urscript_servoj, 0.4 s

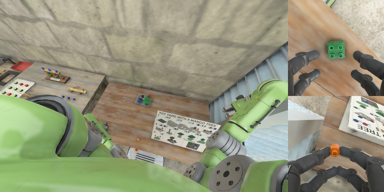R joints 33 -6 79 45 105 164 -39, 452 -436 334, 0 0 -100, -37 93 0, 9, tips 18 -14 146, 18 11 145, -18 6 143, -18 -4 143. L joints 63 -39 43 81 32 -103 -78, 195 414 46, 1 0 -100, -67 74 0, 54, tips 18 35 147, 18 -35 147, -18 -35 147, -18 35 146. Torso joints 788. Base. Camera 99 16 901, 52 14 -85, 25 -97 0
servoj([0.5687, -0.1025, 1.3855, 0.7799, 1.8376, 2.8642, -0.6748]) # right
rq_move(237) # right
set_thumb([0.018, -0.014, 0.146]) # right
set_index([0.018, 0.011, 0.145]) # right
set_middle([-0.018, 0.006, 0.143]) # right
set_ring([-0.018, -0.004, 0.143]) # right
servoj([1.0918, -0.6787, 0.7535, 1.4149, 0.5663, -1.7951, -1.3671]) # left
rq_move(147) # left
set_thumb([0.018, 0.035, 0.147]) # left
set_index([0.018, -0.035, 0.147]) # left
set_middle([-0.018, -0.035, 0.147]) # left
set_ring([-0.018, 0.035, 0.146]) # left
set_torso([0.788])
set_base([0.000, 0.000, 0.0000])

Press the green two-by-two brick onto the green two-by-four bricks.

servoj([0.5640, -0.0954, 1.3910, 0.7720, 1.8355, 2.8740, -0.6706]) # right
rq_move(255) # right
set_thumb([0.018, 0.012, 0.132]) # right
set_index([0.018, -0.025, 0.123]) # right
set_middle([-0.018, -0.023, 0.125]) # right
set_ring([-0.018, 0.024, 0.124]) # right
servoj([1.0892, -0.6731, 0.7463, 1.4087, 0.5580, -1.7844, -1.3703]) # left
rq_move(146) # left
set_ring([-0.018, 0.035, 0.147]) # left
set_base([0.000, 0.000, -0.0001])
